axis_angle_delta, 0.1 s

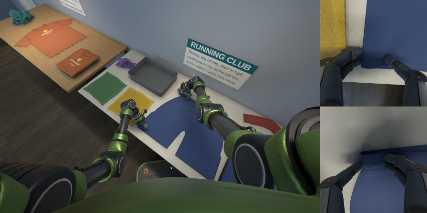R 679 -279 819, 0 0 -100, -68 -73 0, 44, tips 0 -31 145, 12 30 147, -12 30 147. L 449 95 818, 0 0 -100, -68 -73 0, 45, tips 0 31 145, 12 -31 147, -12 -31 147. Base. Camera 98 -8 1720, 48 -5 -87, -11 -99 0

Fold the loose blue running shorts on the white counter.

right position: -0.2 -0.2 -0.2; rotation: 0.88 -0.36 0.31 0.2; gripper: 1.8; thumb: 0.0 1.9 -0.6; index: 0.0 -1.5 -0.4; middle: 0.0 -1.5 -0.4
left position: -0.2 -0.2 -0.2; rotation: 0.88 -0.35 0.31 0.3; gripper: 1.7; thumb: 0.0 -2.0 -0.6; index: 0.0 1.6 -0.4; middle: 0.0 1.6 -0.4
base: 0.0 0.0 0.0
